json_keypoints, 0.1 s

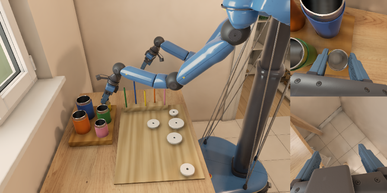R 660 -215 884, 49 0 -87, -12 -99 -6, 94. L 748 262 873, 47 19 -86, 37 -93 0, 49. Base. Camera 95 1162 1587, 33 -77 -55, -93 -36 -5
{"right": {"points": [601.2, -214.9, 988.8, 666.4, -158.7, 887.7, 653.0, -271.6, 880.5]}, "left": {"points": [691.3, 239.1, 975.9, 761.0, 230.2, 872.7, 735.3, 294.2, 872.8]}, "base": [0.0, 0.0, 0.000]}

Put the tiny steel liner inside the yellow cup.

{"right": {"points": [601.0, -214.9, 988.9, 666.3, -158.7, 887.8, 652.9, -271.7, 880.6]}, "left": {"points": [689.9, 238.8, 963.1, 758.2, 234.6, 860.2, 736.1, 289.3, 860.3]}}
